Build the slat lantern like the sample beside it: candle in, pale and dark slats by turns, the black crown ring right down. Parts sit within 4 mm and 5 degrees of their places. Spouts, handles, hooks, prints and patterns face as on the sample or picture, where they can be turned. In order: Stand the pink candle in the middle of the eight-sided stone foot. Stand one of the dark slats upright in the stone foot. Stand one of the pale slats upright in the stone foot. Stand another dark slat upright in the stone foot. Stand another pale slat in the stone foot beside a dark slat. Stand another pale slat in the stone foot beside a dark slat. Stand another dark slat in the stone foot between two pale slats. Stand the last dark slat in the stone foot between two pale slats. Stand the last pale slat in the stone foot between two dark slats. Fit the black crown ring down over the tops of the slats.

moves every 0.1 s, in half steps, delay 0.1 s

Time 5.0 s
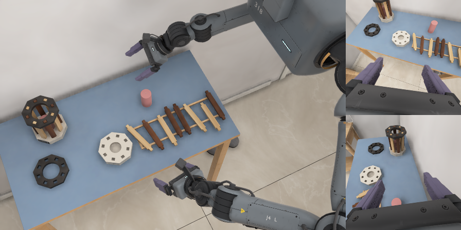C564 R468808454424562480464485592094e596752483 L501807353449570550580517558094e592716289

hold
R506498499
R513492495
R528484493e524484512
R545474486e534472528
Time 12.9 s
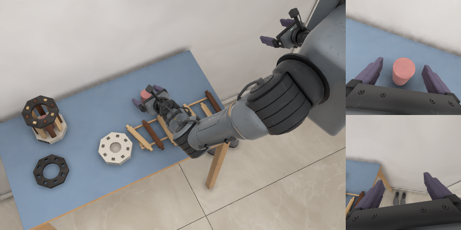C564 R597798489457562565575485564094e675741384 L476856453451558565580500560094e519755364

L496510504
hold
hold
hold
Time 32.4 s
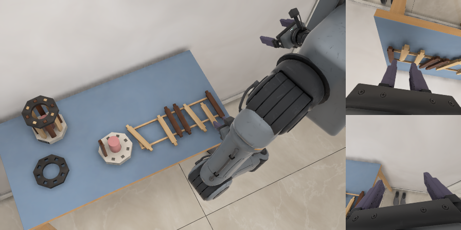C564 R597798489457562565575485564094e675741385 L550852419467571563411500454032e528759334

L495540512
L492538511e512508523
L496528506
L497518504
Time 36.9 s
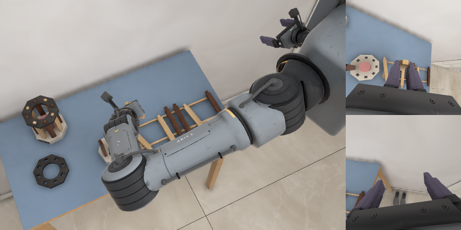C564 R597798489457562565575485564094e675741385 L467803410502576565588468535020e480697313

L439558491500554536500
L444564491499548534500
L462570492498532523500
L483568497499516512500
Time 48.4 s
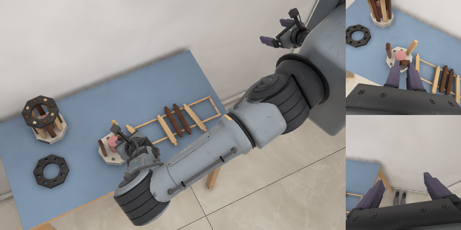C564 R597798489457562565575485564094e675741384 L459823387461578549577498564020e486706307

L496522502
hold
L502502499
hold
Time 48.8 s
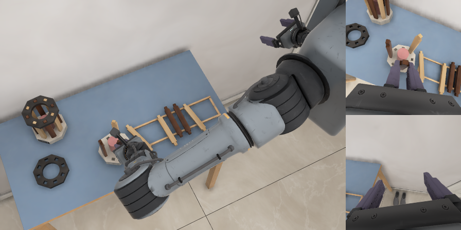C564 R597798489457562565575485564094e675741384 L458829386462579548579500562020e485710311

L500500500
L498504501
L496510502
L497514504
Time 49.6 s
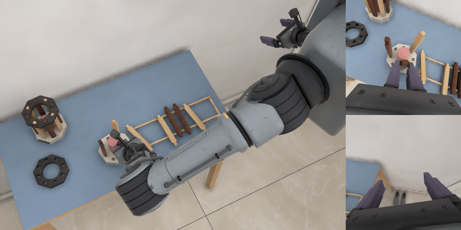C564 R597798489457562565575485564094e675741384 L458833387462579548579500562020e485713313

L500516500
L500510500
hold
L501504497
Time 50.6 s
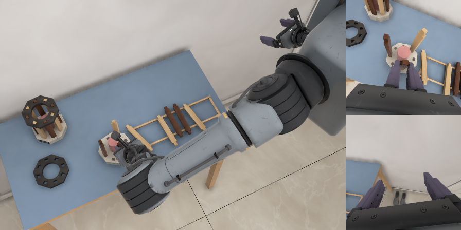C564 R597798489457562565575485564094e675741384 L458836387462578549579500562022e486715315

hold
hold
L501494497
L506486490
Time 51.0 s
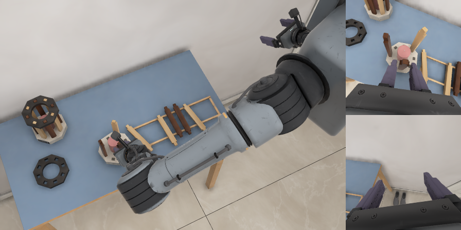C564 R597798489457562565575485564094e675741384 L458836387462579548579500562032e486715315

L513470482
L523452470
L528446468504488496500
L532452470513468491500
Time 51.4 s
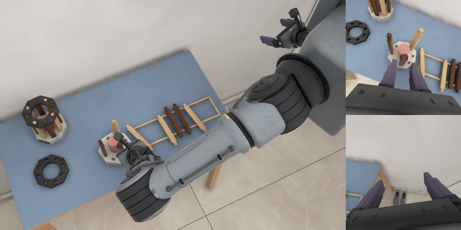C564 R597798489457562565575485564094e675741385 L462828382461579548578500563032e486710309

L529470486520452487500
L520494499524444486500
L513508512526438485500
L513512512528438484500
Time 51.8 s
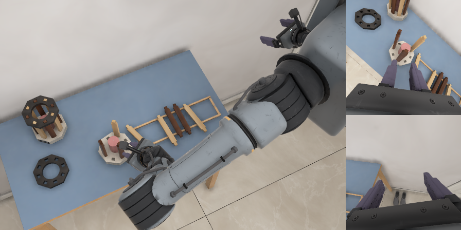C564 R597798489457562565575485564094e675741385 L467823380452576544549482585032e488707304

L512512510529438483500
L511514508532440484500e505536520
L513514512533442485500
L515514512535442485500
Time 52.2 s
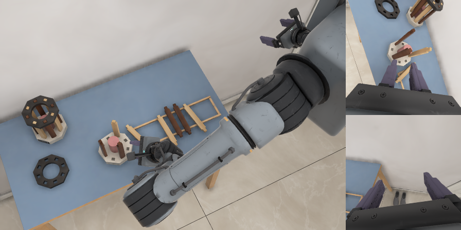C564 R597798489457562565575485564094e675741384 L469826382442573537502457590032e490715308

L516516510538442483500
L514516511540444482500
L513516512541448484500
L513516513543450483500
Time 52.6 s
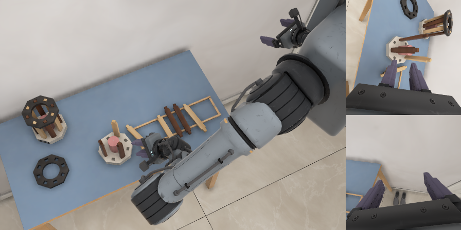C564 R597798489457562565575485564094e675741384 L473829384437571532460436565032e493724311

L515518512546452481500
L516518514548454480500
L516518514550456479500
L516518514551458476500e520522503
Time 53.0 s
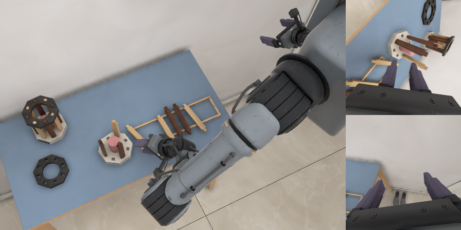C564 R597798489457562565575485564094e675741384 L476833387436569534433428521032e498731312

L516518514552460474500
L514518515551460472500
L519522515550462470500
L517522516551466467500
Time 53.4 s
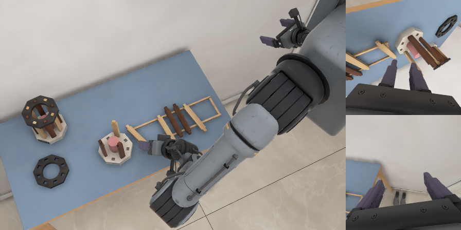C564 R597798489457562565575485564094e675741384 L480838391438567541421445472032e503736312

L517520516553468467500
L516518514553470467500
L514526515545474470500
L506538517537478475500e521528519
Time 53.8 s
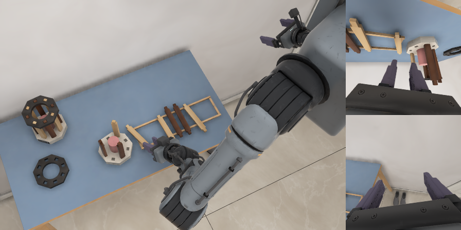C564 R597798489457562565575485564094e675741384 L483842394444564552423483438032e509740310

L499540516523486484500e518528527
L495532512510494493500
L494520505
L497510504
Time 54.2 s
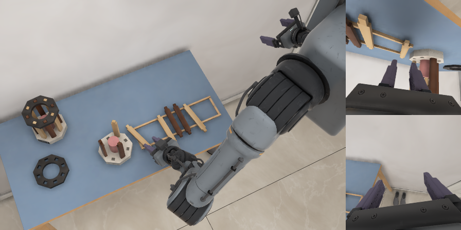C564 R597798489457562565575485564094e675741384 L483850397445561557428500430032e513745315

L500502500
hold
hold
L497506504
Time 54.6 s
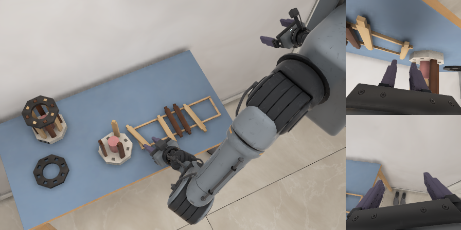C564 R597798489457562565575485564094e675741384 L483851397445562556428500430032e514746316

L496514506
L493528508
L489538510
L490540512
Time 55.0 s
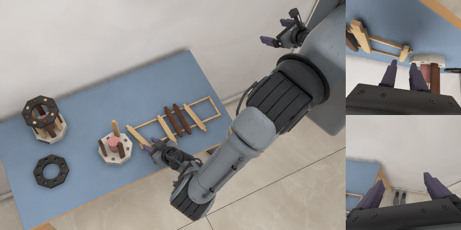C564 R597798489457562565575485564094e675741384 L482855398445562557428500430032e515748318

L491536509
L492526506
L496514504
L498506501
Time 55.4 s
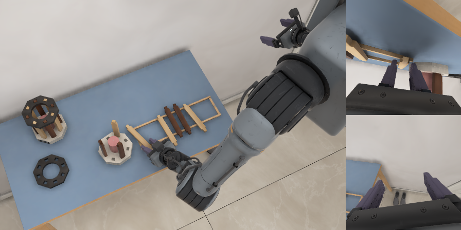C564 R597798489457562565575485564094e675741384 L480862400445561557428500430032e519753325

hold
hold
hold
L500500500500500500468
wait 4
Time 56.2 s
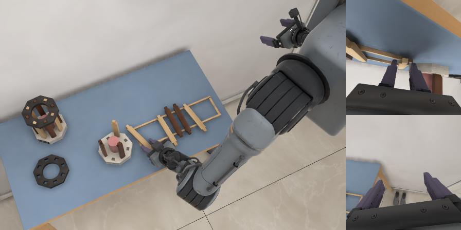C564 R597798489457562565575485564094e675741384 L480863400445562557428500430032e519753326

hold
hold
hold
L500494500
L500484500
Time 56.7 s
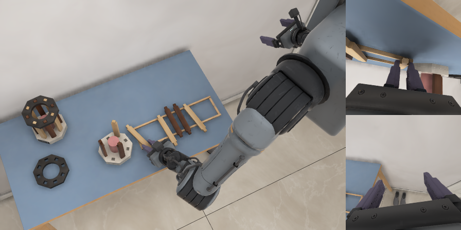C564 R597798489457562565575485564094e675741384 L480862400445562557428500430020e519753326

L499464498498502501500
L499438498494504505500e460462460
L498432496482512514500
L496442497466524526500
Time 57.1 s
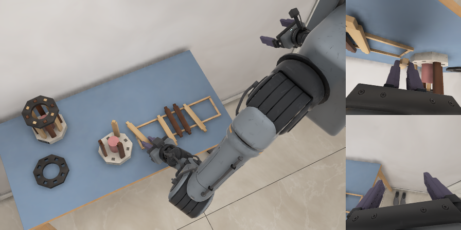C564 R597798489457562565575485564094e675741385 L480852400445562555427495432020e514748320

L498456496455532532500
L498464496452534533500
L497468495450534534500
L499470494449536533500
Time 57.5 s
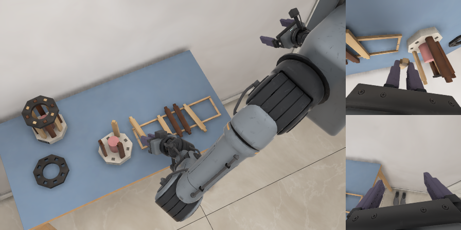C564 R597798489457562565575485564094e675741385 L479843399442566547419457459020e506741316

L499472494449538528500e471478508
L497472495448538526500e470478511
L497472495448538526500e474480511
L500474496449538524500
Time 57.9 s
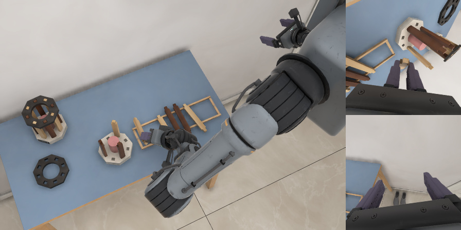C564 R597798489457562565575485564094e675741385 L479836398439570537426433505020e500736318

L499474494448540522500
L499474494447540520500
L500476496448540517500
L500478496447542516500
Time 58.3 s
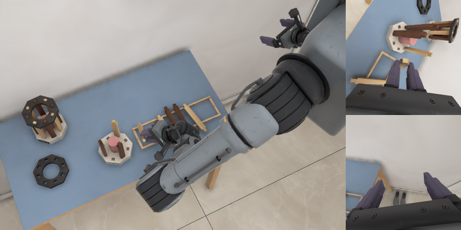C564 R597798489457562565575485564094e675741385 L479831396437573527446434552020e495732320

L499478494448544513500
L499478494447544511500
L500480496448544508500
L500480496447544507500
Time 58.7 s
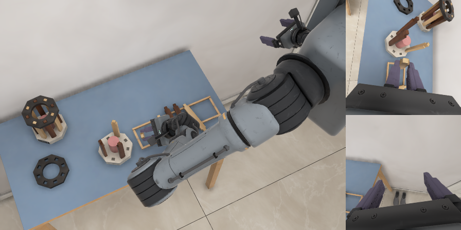C564 R597798489457562565575485564094e675741385 L479826395438576518475459588020e490727322

L491486496449542506500
L472496498453540504500
L455510500465532502500
L441522503480518501500
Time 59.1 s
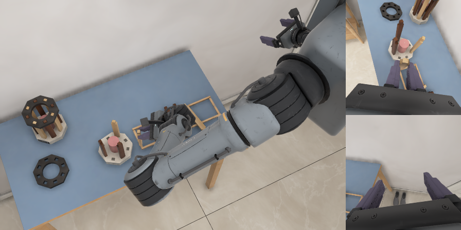C564 R597798489457562565575485564094e675741385 L475824395439579509506494600020e489725322

L445524506
L462518506498502501500
L481512503
L492504502
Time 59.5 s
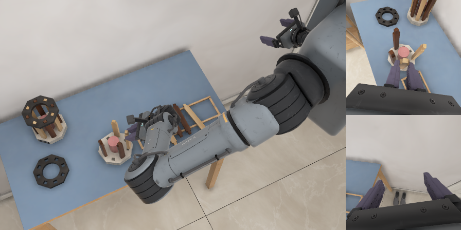C564 R597798489457562565575485564094e675741385 L465828395438579507512501599020e489726324

hold
hold
hold
L498506501
L496514502
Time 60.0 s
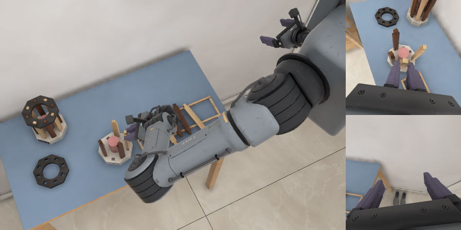C564 R597798489457562565575485564094e675741385 L464829396438578507512500599020e489726324

L498518501
L498518501
L498518501
L500518500
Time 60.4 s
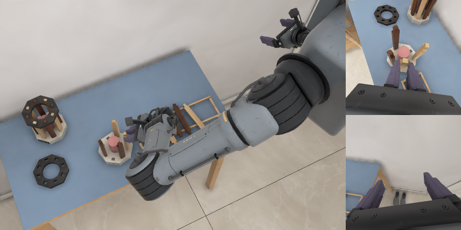C564 R597798489457562565575485564094e675741385 L464833396438578507512500599020e489728326

L502516499
L500512500
L500506500
L500502500
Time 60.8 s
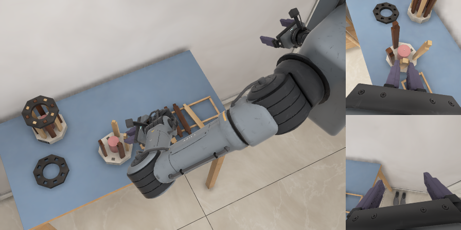C564 R597798489457562565575485564094e675741385 L464836396438578507512500599020e490729327

hold
hold
L502502499499500498512
hold
hold
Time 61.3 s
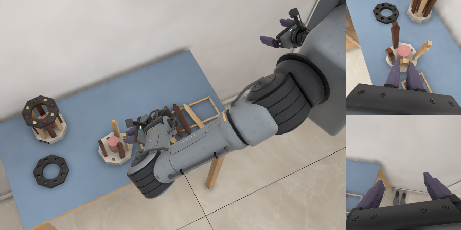C564 R597798489457562565575485564094e675741385 L464836396438579507512500599020e490729328

hold
hold
L500502500
hold
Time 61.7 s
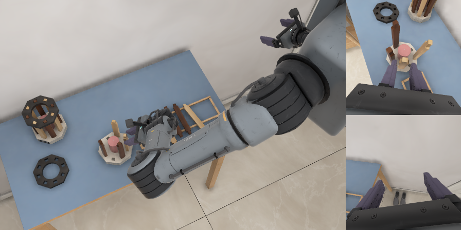C564 R597798489457562565575485564094e675741385 L464836396439579507512501599032e490730328

hold
L504496498
L510488497
L521474496
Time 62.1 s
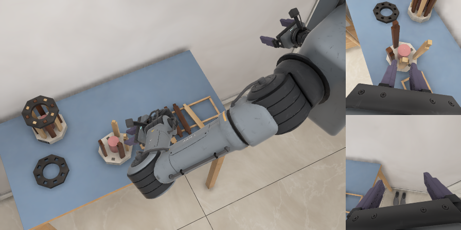C564 R597798489457562565575485564094e675741385 L464835396439579507512500599032e490729327

L534456496
L546448497509494500500
L555450497521484498500
L553468498533474494500
